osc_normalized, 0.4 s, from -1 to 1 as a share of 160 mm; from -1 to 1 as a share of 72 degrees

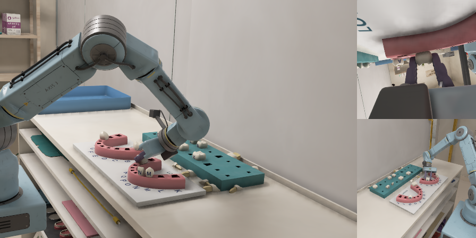R 469 -95 62, -34 69 -64, -90 -44 1, 28. Base. Camera -87 -1200 471, 50 84 -23, 87 -50 6

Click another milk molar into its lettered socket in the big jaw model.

[0.000, 0.000, 0.000, 0.003, -0.004, 0.000, -0.24, 0.000, 0.000, 0.000]
